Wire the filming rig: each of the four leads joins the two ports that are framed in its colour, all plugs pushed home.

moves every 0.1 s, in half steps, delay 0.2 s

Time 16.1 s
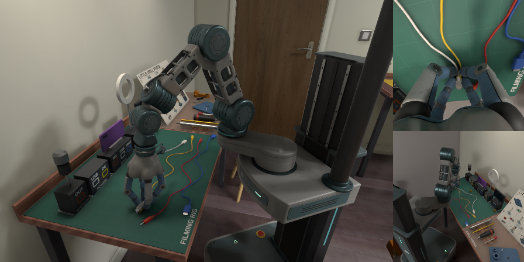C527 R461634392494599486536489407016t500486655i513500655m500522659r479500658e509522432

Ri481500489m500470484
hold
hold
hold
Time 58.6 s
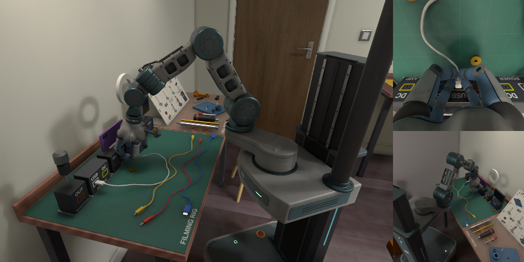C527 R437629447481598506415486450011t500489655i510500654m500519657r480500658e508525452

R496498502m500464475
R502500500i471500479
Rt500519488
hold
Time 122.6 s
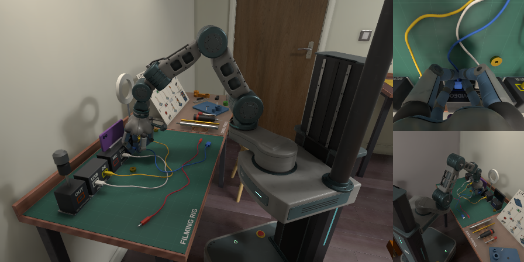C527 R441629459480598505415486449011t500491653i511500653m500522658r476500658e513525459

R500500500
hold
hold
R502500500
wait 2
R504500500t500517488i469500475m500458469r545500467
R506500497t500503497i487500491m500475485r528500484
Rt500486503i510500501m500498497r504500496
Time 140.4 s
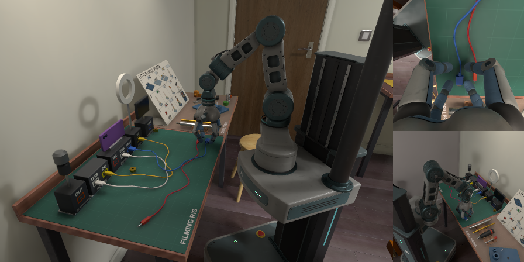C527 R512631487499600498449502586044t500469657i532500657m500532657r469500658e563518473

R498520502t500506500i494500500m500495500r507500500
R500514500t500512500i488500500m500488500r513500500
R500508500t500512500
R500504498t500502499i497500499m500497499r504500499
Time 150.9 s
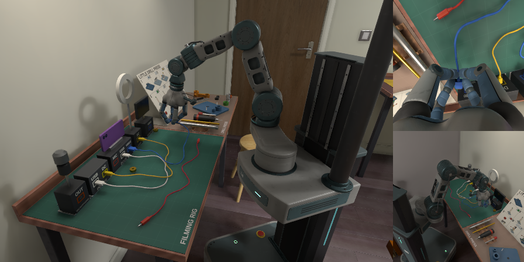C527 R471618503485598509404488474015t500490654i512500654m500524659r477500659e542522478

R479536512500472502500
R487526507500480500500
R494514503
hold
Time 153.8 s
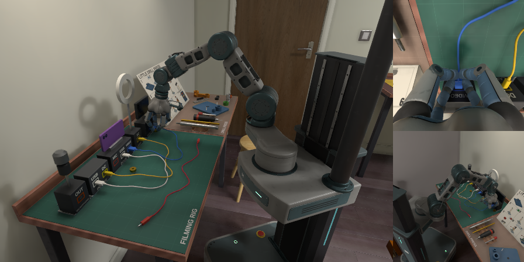C527 R453629509482598504415487450012t500492653i511500654m500522658r478500659e524531484

R486500501
R492500501
R498500500
R502500498
R502500498
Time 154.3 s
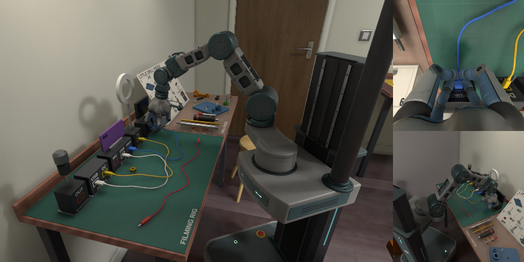C527 R453629509481598505415486450012t500492653i511500654m500523658r478500659e525531484

R502500498
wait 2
R504500498t500517488i470500476m500456468r545500467
R506500497t500503497i487500491m500473484r527500484
Rt500485503i510500501m500497496r503500496
R508498497t500479505i519500504m500507499r493500499
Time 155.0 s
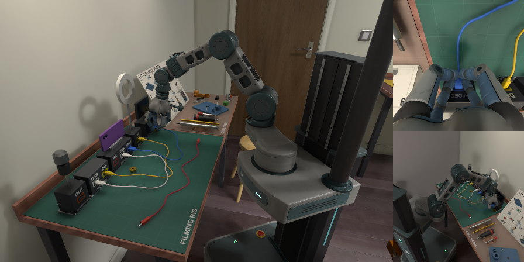C527 R454629509480598505415485450012t500491653i511500653m500523658r477500659e526530483

R517482494500500498500t500478505i520500504m500507499r493500499e520498498
R527464493500500496500t500487503i516500503r494500499e533486492
R533456492t500497501i506500501
R533466490500500496500i500500501m500501500r499500500
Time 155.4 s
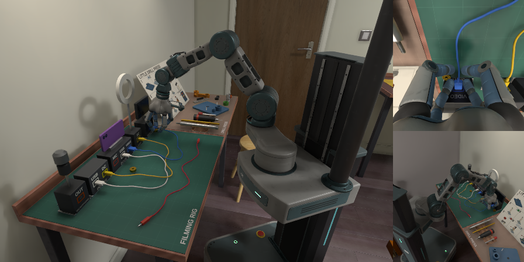C527 R456626508481598505415486450039t500470657i528500657m500529657r471500658e530529483

R521480494t500502500i498500500m500499500r501500500
hold
R500500500
hold
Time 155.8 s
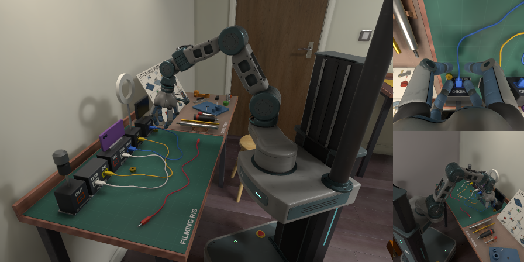C527 R462620507483598505414488450041t500470658i530500658m500530657r470500657e534526481

R502498500t500501500
R504492498500506500500t500505498i492500498m500493498r506500498
R510486495500516498500t500502500i498500500m500498500r502500500
R517480490498524498500t500506498i491500497m500491497r508500497
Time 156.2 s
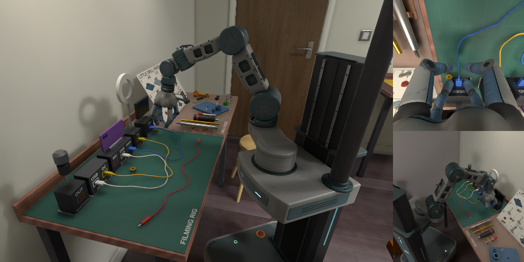C527 R462620507483598505414488450040t500471658i530500657m500529657r470500657e535526481

R525478487498532498500t500499501i501500501m500501501r498500501
R533482484500536496500i502500501r499500501
R538490482500536496500
R538494480498536496500
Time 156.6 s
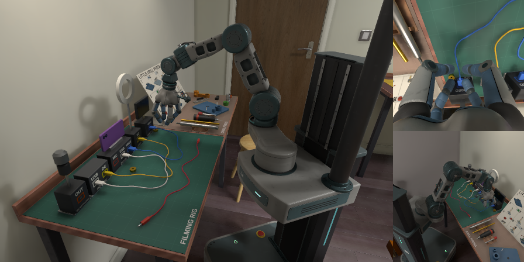C527 R466616505485599507406488468031t500474657i524500656m500524656r475500656e539523478

R540496482498538496500
R540498480498536496500m500501500
R542500479498536498500
R542500479496536498500
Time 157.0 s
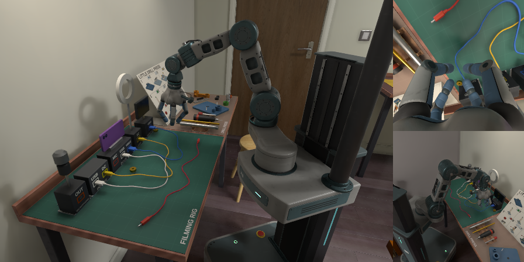C527 R474615501490599509401491495035t500473658i527500658m500527657r473500657e545520475

R542500479496536496500
R540502480496536496500
R540504480498536498500
R538506482498538498500
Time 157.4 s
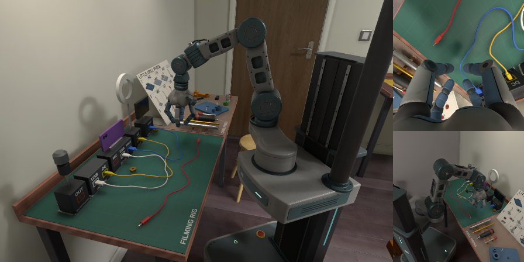C527 R483615496494599509403492521036t500473658i527500658m500527657r473500657e551518473

R536510482496538498500
R535514484496536498500
R535516484496536498500
R531524485496536498500
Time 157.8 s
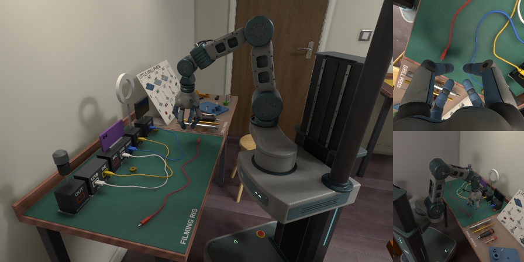C527 R492616492497600508412494547036t500473658i527500658m500527657r473500657e556517472

R527530487496536498500
R523534488496536498500
R521536490496534500500
R515530492498526500500e500504504
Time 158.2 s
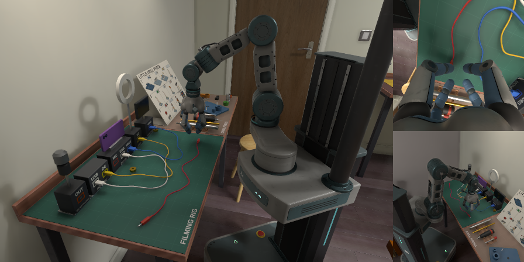C527 R498622489500600506428496569036t500473658i527500658m500527657r473500657e556517472

R512520495498518500500e502504504
R506510497e500502502
Re502502502
R500500500500500500500
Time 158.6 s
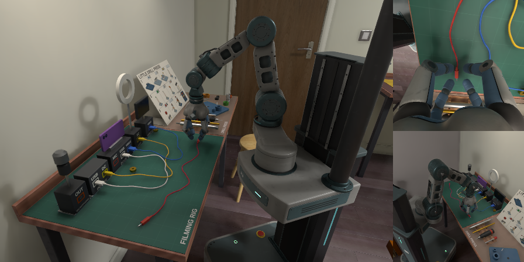C527 R501627488501600504441497581036t500473658i527500658m500527657r473500657e556518472

hold
hold
R502512500
R504522498
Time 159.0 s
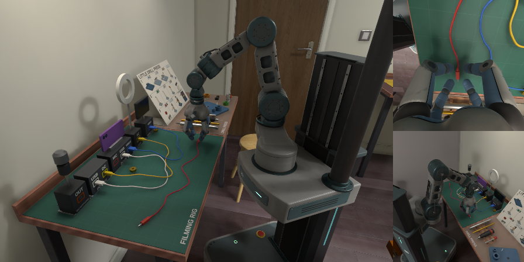C527 R501628488501600504441497581036t500473658i527500658m500527657r473500657e556518473

R502526498
R500524498
R500522500
R502520500t500506500i494500500m500494500r505500500
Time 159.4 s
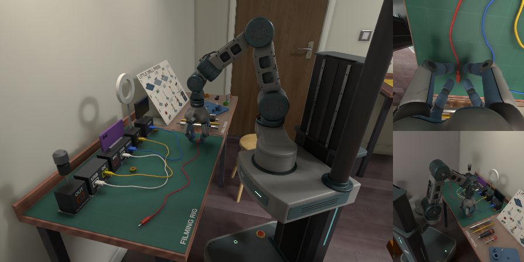C527 R502632487501600504441497581036t500473658i527500658m500527657r473500657e553519473

R500514500t500512500i488500500m500488500r511500500
R500506500t500512500i488500500m500488500r511500500
Ri489500500m500489500r511500500
Rt500506500i494500500m500495500r505500500
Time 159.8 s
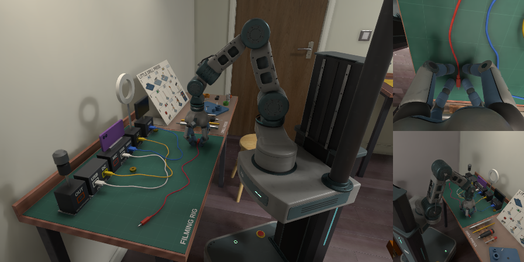C527 R502635487501600504441497581022t500480658i521500658m500521658r478500657e552520473

R500502500t500502499i498500499m500497499r502500499
Rt500506498i493500497m500491496r509500496
Rt500508496i488500494m500486493r514500493
R500502500t500508496i488500494m500485492r515500493
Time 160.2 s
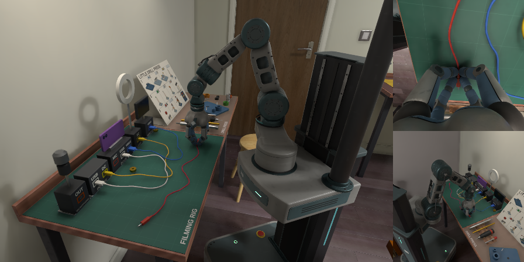C527 R502635487501600504441497581011t500487657i514500658m500517658r482500658e552520473

hold
Rt500502499i495500498m500490496r509500496
Rm500491496
hold
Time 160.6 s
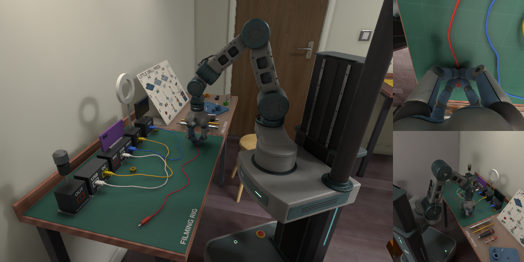C527 R502635487501600504441497581005t500490656i511500656m500515658r484500658e552520473

Ri495500497
hold
R500500500
hold
R500496500
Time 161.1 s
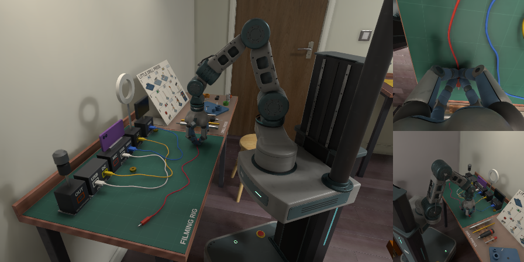C527 R502635487501600504441497581006t500490656i511500656m500515658r483500658e552520473

R500488498
R500478496
R497466488
R494460485
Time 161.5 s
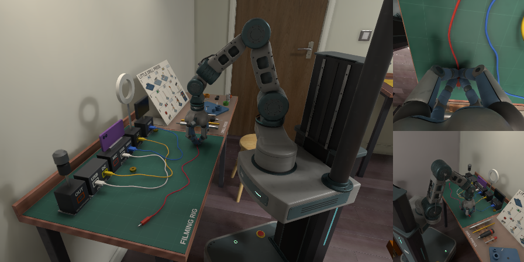C527 R502633487501600504441497581006t500490656i511500656m500515658r483500658e553519473

R497474488
R500490496
hold
Rt500501500i498500499m500494497r506500497
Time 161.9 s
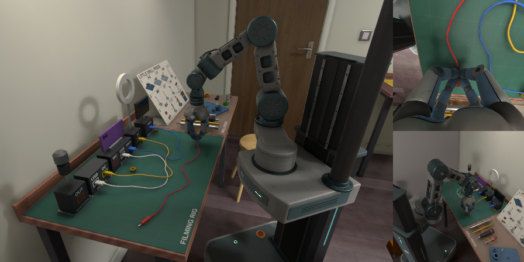C527 R501627485501600504441497581006t500490656i511500656m500515658r483500658e557518472

R498500500500498500500
R489492495500492500500
R479480490500486500500
R464466484500476500500t500502499i496500498m500491496r509500496
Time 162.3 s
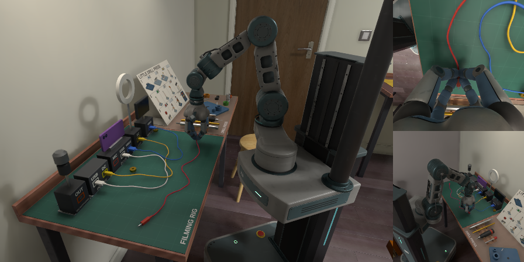C527 R501627485501600504440497580007t500489657i511500656m500515658r483500658e556518472

R454456481500468500500t500503498i494500497m500490495r510500495
R447454475498464500500
R446458470498464500500r510500496
R448468461500464500500
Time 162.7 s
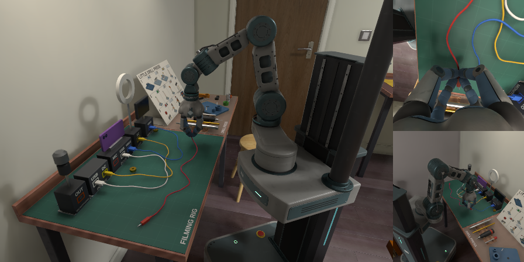C527 R493619481500600504426497567006t500490656i511500656m500515658r483500658e554517471

R449476455500464500500m500491496
R450484449500464500500
R452488447500464500500
R451494441500464500500
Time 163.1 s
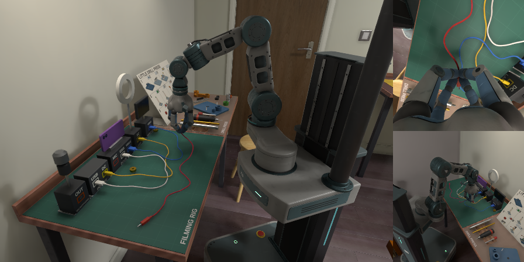C527 R482613473499600503411497545006t500490656i511500656m500515658r483500658e547518469

R451496439500464500500
R453498439500464500500
R453498439498464500500t500501500i498500499m500494497r507500497
R453498439498464500500
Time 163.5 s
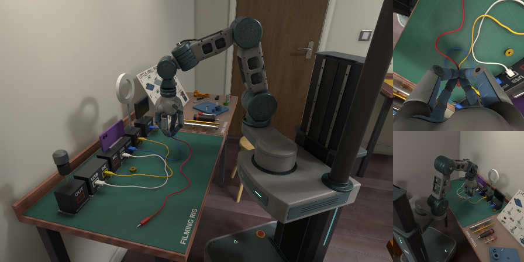C527 R471611460498600503402498520006t500490656i511500656m500515658r483500658e538519465

R453500439500464500500
R453506441500464500500r507500497
R454512445500464500500t500503498i494500497m500490495r510500495e451522475
R454520449500464500500
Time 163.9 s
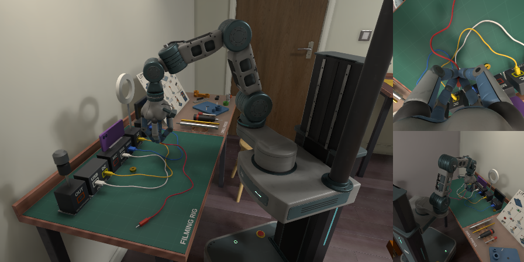C527 R462611447498600502400498493007t500489657i512500656m500515658r483500658e527521459

R459528454498464500500
R460542460498464500500m500491496
R462548468500466502500
R474542479500474502500
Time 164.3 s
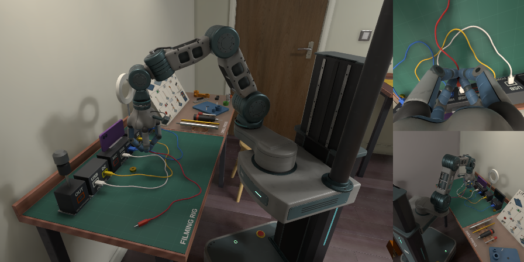C527 R452616437499600501406499467006t500490656i511500656m500515658r483500658e516526454

R482530484500482502500
R491516493500490500500
hold
hold
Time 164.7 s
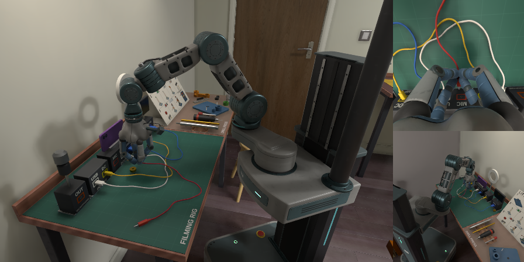C527 R447624432498600501413499451006t500490656i511500656m500515658r483500658e511529451

hold
hold
R486502503500502502500
R473506507500504502500
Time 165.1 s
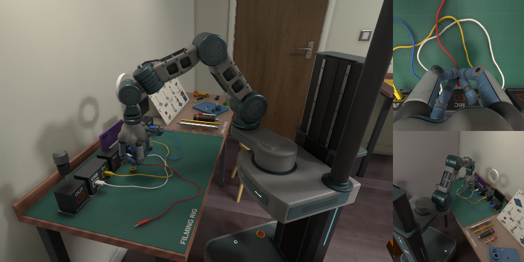C527 R447625432498600501413499451006t500490656i511500656m500515658r483500658e511529451

R465508508500504502500
R467510508500504502500
R474506505500504502500
R480502504
